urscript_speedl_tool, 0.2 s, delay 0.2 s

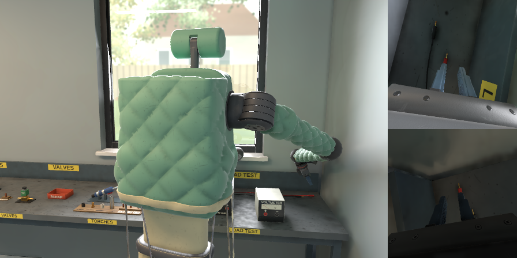R 763 665 1905, 47 88 8, -12 16 -98, 24. L 195 666 1983, -43 88 19, 13 -15 98, 24. Base. Camera 762, 0 16 99, 100 0 0

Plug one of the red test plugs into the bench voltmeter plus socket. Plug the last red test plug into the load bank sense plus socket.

speedl(in_tool([-0.023, 0.018, 0.083, -0.24, 0.00, -0.07]), a=5) # right
rq_move(199) # right
speedl(in_tool([-0.019, -0.022, 0.087, 0.18, 0.00, 0.10]), a=5) # left
rq_move(199) # left
set_base([0.000, 0.000, 0.00])
